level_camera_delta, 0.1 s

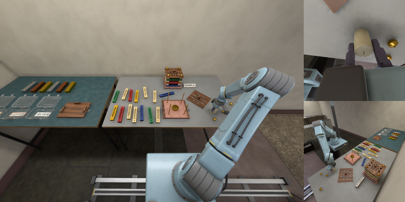R 497 664 489, -1 100 -1, 91 1 42, 37. Base. Camera 711, 0 75 66, 100 0 0

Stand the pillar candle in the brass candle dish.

R500494500500500500496 B500500500
